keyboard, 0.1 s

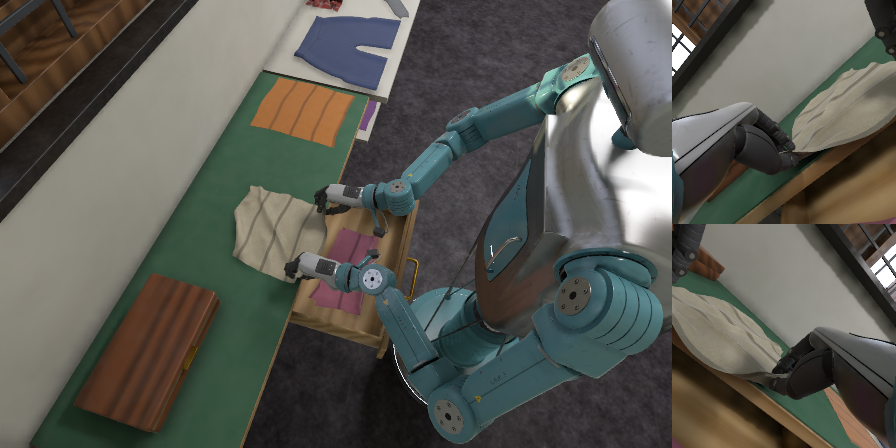R 1 886 602, -48 86 15, -83 -51 24, 3, tips 16 34 125, 21 51 126, 5 54 126. L -56 885 411, -48 86 15, 83 51 -24, 5, tips 15 -35 125, 21 -54 126, 4 -55 125. Base. Camera 1696, 3 85 53, 100 -4 0

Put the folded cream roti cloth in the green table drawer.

R> d1 f1 l1 x3 thumb 0 2 0 middle 0 -2 0 L> s1 l1 x5 thumb 0 -2 0 index 0 1 0 middle 0 2 0
